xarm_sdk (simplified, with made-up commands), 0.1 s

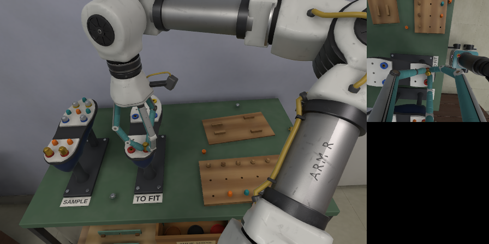R 463 -64 181, -1 0 -100, -90 44 1, 11, tips 0 -12 199, 12 4 199, -6 10 199. Base. Camera 87 -177 590, 74 3 -67, -2 -100 -6
arm.set_servo_cartesian([462.8, -63.9, 180.8, 179.6, -0.1, -116.2])
arm.set_gripper_position(54)
arm.move_thumb(0.0, -11.7, 198.6)
arm.move_index(12.0, 4.1, 198.6)
arm.move_middle(-5.6, 10.2, 198.5)
base.move(0.0, 0.0, 0.0)

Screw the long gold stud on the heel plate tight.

arm.set_servo_cartesian([463.1, -63.8, 180.8, 179.5, -0.1, -116.3])
arm.set_gripper_position(120)
arm.move_thumb(2.0, 7.3, 191.6)
arm.move_index(-23.5, 3.8, 184.5)
arm.move_middle(9.4, -22.6, 184.5)
base.move(0.0, 0.1, 0.0)
